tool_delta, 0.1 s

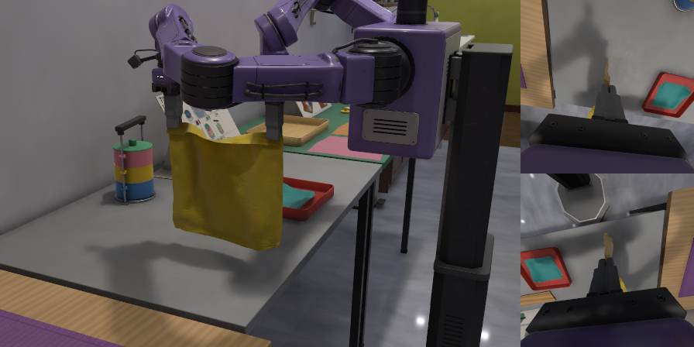R 32 280 1164, 0 100 -1, -40 -1 -92, 2. L -190 280 1260, 0 100 -1, 39 1 92, 2. Base. Camera 577, 0 30 95, 100 -1 0

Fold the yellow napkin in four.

R500500500500500500498 L500500500500500500499 B500500500
